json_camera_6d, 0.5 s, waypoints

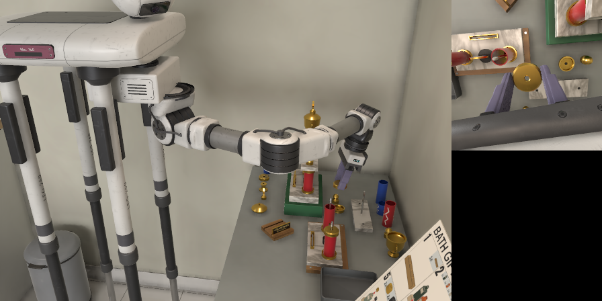R 359 98 1336, -22 87 44, 4 -44 90, 41. Base. Camera 856, -3 -90 -44
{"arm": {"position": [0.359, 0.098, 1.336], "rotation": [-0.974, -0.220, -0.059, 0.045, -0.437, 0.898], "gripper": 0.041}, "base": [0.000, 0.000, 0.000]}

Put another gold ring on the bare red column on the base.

{"arm": {"position": [0.346, 0.114, 1.302], "rotation": [-0.971, -0.178, -0.162, -0.071, -0.432, 0.899], "gripper": 0.035}, "base": [0.000, 0.000, 0.000]}
